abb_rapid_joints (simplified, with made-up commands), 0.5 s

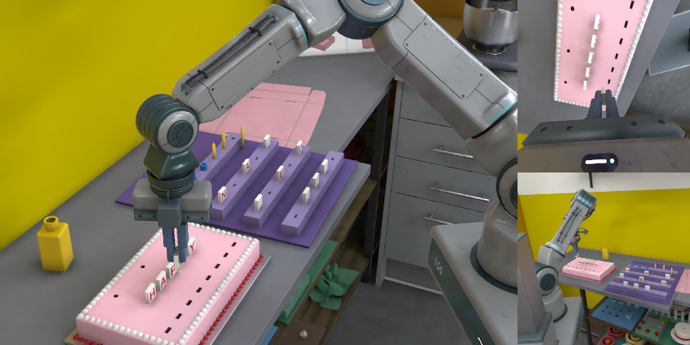R joints -140 -50 -123 91 -45 65 128, 613 -44 144, 0 0 -100, -98 19 0, 7. Torso joints 463. Base. Camera 599 847 804, -11 -86 -50, -99 13 0
MoveAbsJ [-139.7,-49.6,-123.3,91.1,-44.8,64.8,128.2], v10, fine, tool0;
g_MoveTo 6.7;
Set_torso [463.1];
Set_base [0.0,0.0,0.0];

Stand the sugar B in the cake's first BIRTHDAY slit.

MoveAbsJ [-149.4,-51.2,-126.4,86.6,-43.8,65.3,151.8], v150, fine, tool0;
g_MoveTo 5.4;
